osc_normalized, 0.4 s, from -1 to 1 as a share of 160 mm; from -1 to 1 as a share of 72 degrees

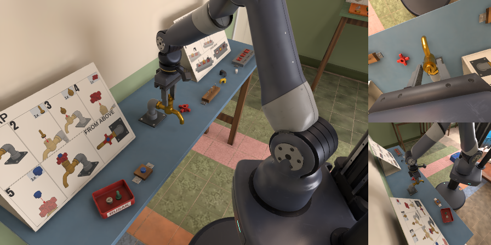R 370 -359 127, 0 0 -100, 53 85 0, 38. Camera 352 394 686, -4 -75 -66, -100 1 6

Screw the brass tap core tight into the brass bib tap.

[-0.003, -0.001, 0.002, 0.000, 0.001, 0.159, 0.31]
